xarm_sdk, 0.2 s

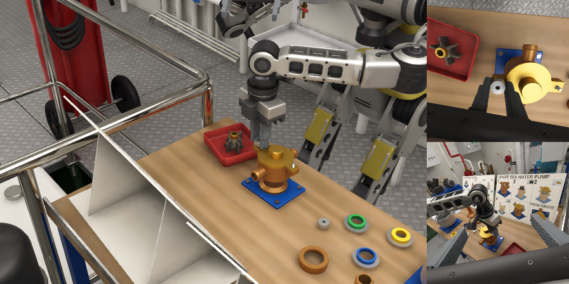R 423 -97 339, 73 61 -29, 64 -77 -1, 110. L 535 73 113, 0 0 -100, 12 99 0, 25. Base. Camera 1190 721 777, -50 -63 -59, -78 63 -1
right.set_servo_cartesian([423.1, -97.0, 338.9, -178.0, -73.1, 37.9])
right.set_gripper_position(850)
left.set_servo_cartesian([534.9, 73.4, 113.3, 180.0, 0.0, 173.0])
left.set_gripper_position(190)
base.move(0.0, 0.0, 0.0)

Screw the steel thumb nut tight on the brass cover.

right.set_servo_cartesian([423.2, -96.7, 338.9, -178.1, -73.1, 37.9])
left.set_servo_cartesian([535.0, 74.3, 113.4, 180.0, 0.0, 147.0])
left.set_gripper_position(268)
base.move(0.0, 0.1, 0.0)
